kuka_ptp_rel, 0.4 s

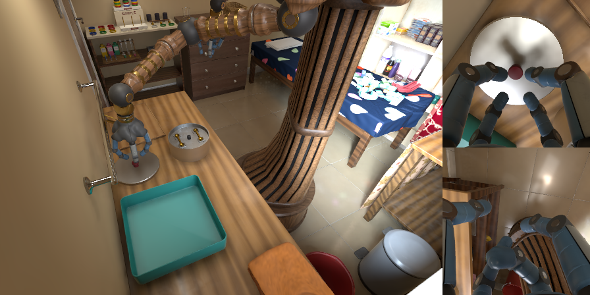R joints 75 109 -116 138 74 -56 -111, 480 -366 219, 14 -1 -99, -99 6 -14, 19, tips 0 -64 179, 23 0 179, 0 -26 113, -22 -1 179. L joints -26 77 106 93 -73 -72 51, 678 454 85, 6 4 -100, 54 -84 0, 44, tips 0 32 179, 32 0 179, 0 -32 179, -31 0 179. Torso joints 378. Base. Camera 215 1134 798, 9 -73 -67, -99 -14 1

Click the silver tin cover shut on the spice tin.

R: GRIP(19.1)
L: PTP_REL {A1 0.90, A2 -1.83, A3 0.68, A4 -2.66, A5 1.10, A6 1.56, A7 2.53}
L: GRIP(44.0)
